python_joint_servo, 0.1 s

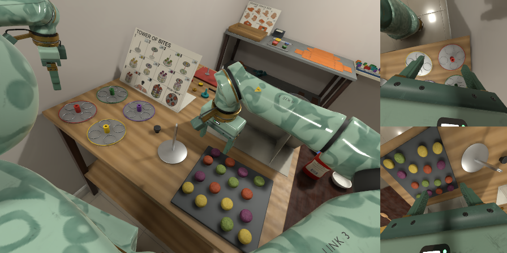R joints 131 44 -109 112 -107 102 -127, 470 -201 213, 11 -4 -99, 35 94 0, 78. L joints 133 61 -115 95 149 -125 38, 476 390 214, -11 8 -99, 60 80 0, 92. Torso joints 275. Base. Camera 98 -188 605, 70 13 -70, 34 -93 16
right.servo_j([2.291, 0.769, -1.896, 1.963, -1.864, 1.786, -2.211])
right.gripper.move(0.078)
left.servo_j([2.313, 1.056, -2.001, 1.659, 2.599, -2.182, 0.670])
left.gripper.move(0.092)
torso.move(0.275)
base.move(0.000, 0.000, 0.000)

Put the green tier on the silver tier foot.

right.servo_j([2.265, 0.864, -1.959, 1.963, -1.943, 1.750, -2.199])
right.gripper.move(0.072)
left.servo_j([2.240, 0.998, -1.965, 1.597, 2.560, -2.188, 0.522])
left.gripper.move(0.088)
